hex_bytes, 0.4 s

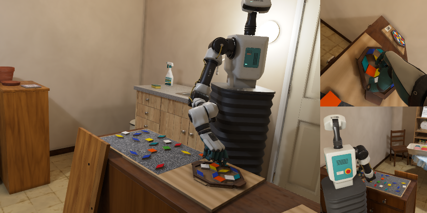R 266 461 1030, 0 100 0, 68 0 -73, 28, tips 16 18 106, 16 76 107, 6 44 68, -10 40 60, -22 40 55. Base. Camera 496, 1 21 98, 100 -7 0

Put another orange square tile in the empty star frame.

6BA4B07938037FB81DB778008008008008008008008008378017F780C80C7ED837800800800
